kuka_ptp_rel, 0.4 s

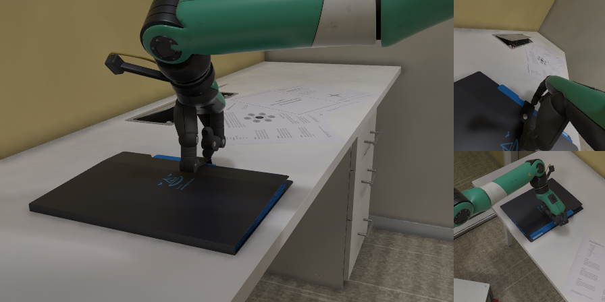R joints -53 30 55 -37 -88 95, 551 423 771, 0 0 -100, 77 -63 0, 25, tips 24 27 133, 25 91 135, 8 54 86. Camera -157 625 1042, 89 -31 -32, -34 -94 -3

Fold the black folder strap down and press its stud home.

PTP_REL {A1 -0.07, A2 0.22, A3 -1.72, A4 -2.04, A5 1.08, A6 1.15}
GRIP(9.8)
